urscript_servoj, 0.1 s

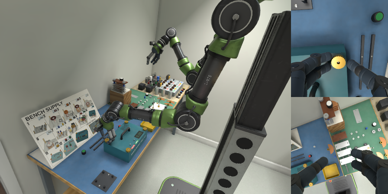R joints 17 12 128 48 -110 110, 534 -266 1243, 37 -4 -93, -26 -96 -6, 42, tips 0 -30 145, 12 29 147, -12 29 146. L joints 6 3 82 14 -46 158, 541 251 900, 0 0 -100, 99 -16 0, 28, tips 0 23 145, 12 -22 146, -12 -22 147. Torso joints 828. Base. Camera 85 817 1556, 35 -82 -46, -90 -43 9
servoj([0.2905, 0.2083, 2.2269, 0.8306, -1.9172, 1.9185]) # right
rq_move(171) # right
set_thumb([0.000, -0.030, 0.145]) # right
set_index([0.012, 0.029, 0.147]) # right
set_middle([-0.012, 0.029, 0.146]) # right
servoj([0.1078, 0.0457, 1.4225, 0.2424, -0.8017, 2.7598]) # left
rq_move(199) # left
set_thumb([0.000, 0.023, 0.145]) # left
set_index([0.012, -0.022, 0.146]) # left
set_middle([-0.012, -0.022, 0.147]) # left
set_torso([0.828])
set_base([0.000, 0.000, 0.0000])

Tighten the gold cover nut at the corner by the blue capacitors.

servoj([0.1075, 0.0464, 1.4174, 0.2438, -0.7977, 2.7565]) # left
rq_move(198) # left
set_index([0.012, -0.022, 0.147]) # left
set_base([0.000, 0.000, 0.0002])
